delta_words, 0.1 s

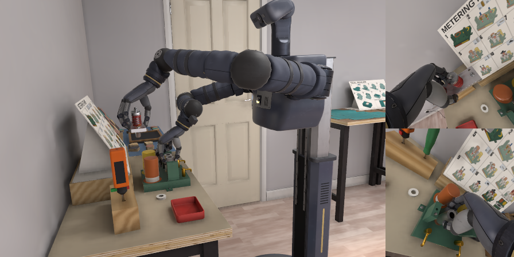R -105 333 1021, 0 100 0, -99 0 -16, 23, tips 15 27 124, 24 64 125, 6 65 125, -10 41 57, -22 41 52. L -188 153 863, 0 100 0, 97 0 24, 38, tips 16 -21 125, 21 -74 125, 4 -74 125, -12 -74 122, -28 -70 109. Base. Camera 426, -1 20 98, 100 5 0

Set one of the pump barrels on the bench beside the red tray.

R right 17 up 28 away 4 tipaway 0 close 15t502518495i499492498m500490496r499501499l500501499 L right 1 up 2 tipaway 0 close 15t500469490i500517496m500510498r500505499l500500500 B500500500
